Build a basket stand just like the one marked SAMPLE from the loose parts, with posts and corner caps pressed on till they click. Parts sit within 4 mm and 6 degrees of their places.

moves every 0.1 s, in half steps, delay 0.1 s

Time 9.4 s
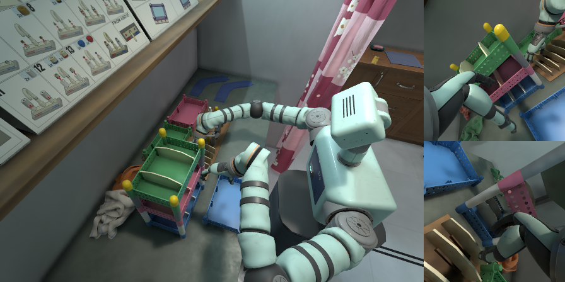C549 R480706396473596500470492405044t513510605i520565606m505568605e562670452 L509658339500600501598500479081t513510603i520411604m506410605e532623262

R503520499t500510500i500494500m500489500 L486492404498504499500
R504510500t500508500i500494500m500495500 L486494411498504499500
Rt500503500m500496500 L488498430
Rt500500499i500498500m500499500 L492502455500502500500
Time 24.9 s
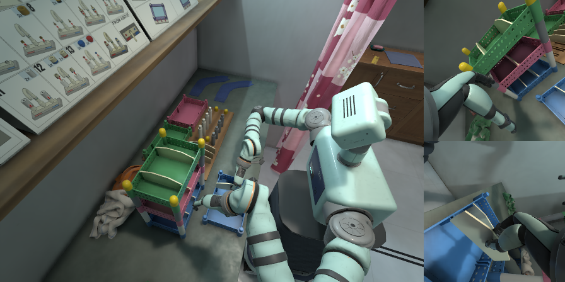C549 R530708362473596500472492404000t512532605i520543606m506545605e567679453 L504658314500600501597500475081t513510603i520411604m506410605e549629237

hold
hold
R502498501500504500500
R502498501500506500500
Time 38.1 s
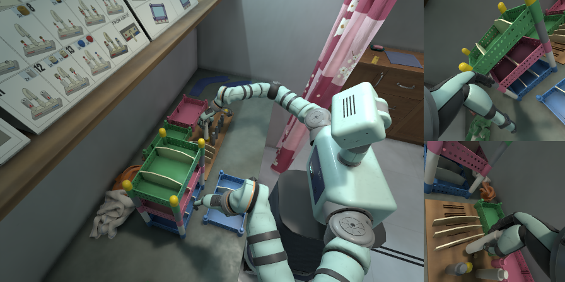C549 R498689436500600501404500473017t513525604i520554605m505555605e586656475 L504658314500600501597500475081t513510603i520411604m506410605e549629237

R565486417498498499500t501513496
R565486417499496497500
R563486416
R561486412498498499500
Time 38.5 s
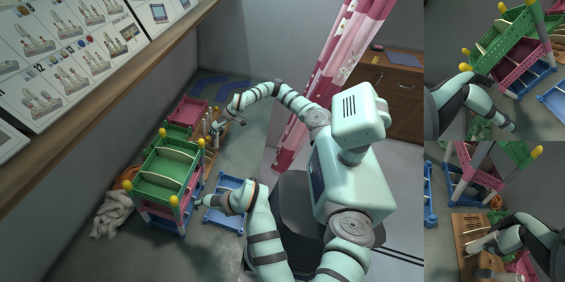C549 R512686418500600501404500472017t513525604i520554605m505555605e587652476 L504658314500600501597500475081t513510603i520411604m506410605e549629237

R557488410498498499500
R544488405498496499500
R526490401
R507494397
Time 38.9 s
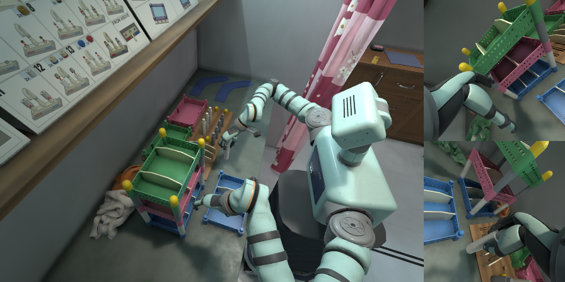C549 R523684398500600500405500470017t513525604i520554605m505555605e578651471 L504658314500600501597500475081t513510603i520411604m506410605e549629237

R493496399500498500500e414508422
R479496400500496500500e421510415
R466498402e431510413
R460500406
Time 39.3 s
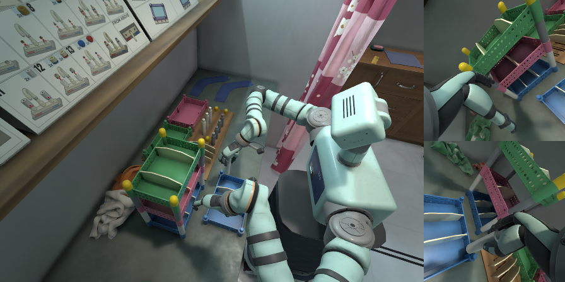C549 R522684375500600501405500468017t513525604i520554605m505555605e559652455 L504658314500600501597500475081t513510603i520411604m506410605e549629237

R456502408499498502500
R455500410
R455500410497498501500
R455502410
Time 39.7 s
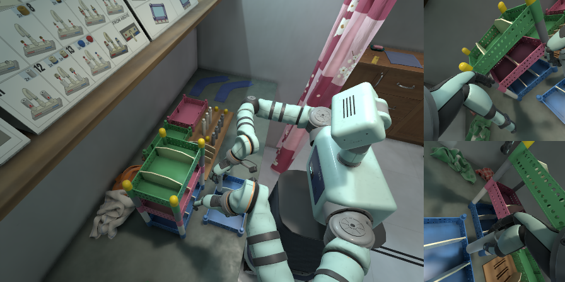C549 R512684354501600501405501467017t513525604i520554605m505555605e548652434 L504658314500600501597500475081t513510603i520411604m506410605e549629237

R457502411499498502500
R461506420498496504500
R468514433
R480520462
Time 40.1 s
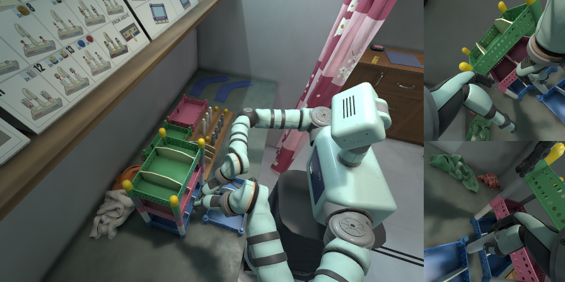C549 R502686334501600501406502466017t513525604i520554605m505555605e543652414 L504658314500600501597500475081t513510603i520411604m506410605e549629237

R493524492
R500518504
R502508505
R502502501
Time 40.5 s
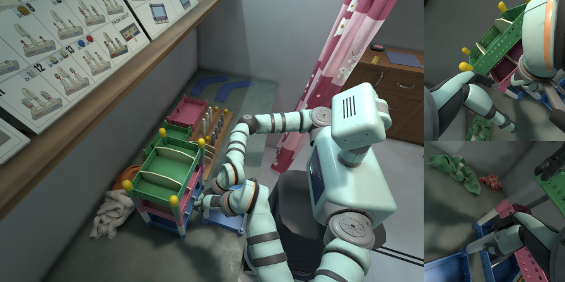C549 R499691329500600500406501465017t513525604i520554605m505555605e543656409 L504658314500600501597500475081t513510603i520411604m506410605e549629237

hold
hold
R503496504
hold
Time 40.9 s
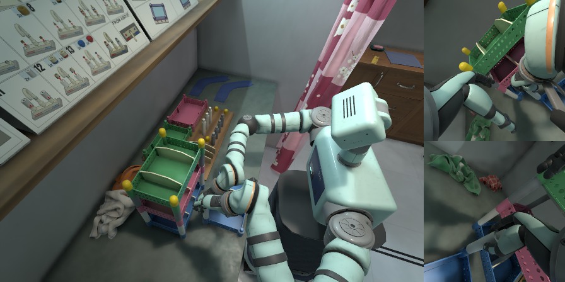C549 R499692329500600500406500465017t513525604i520554605m505555605e543656409 L504658314500600501597500475081t513510603i520411604m506410605e549629237

R504500505499500502500
R504506505499500506500t501514496m499492497
R504512505
R504518505
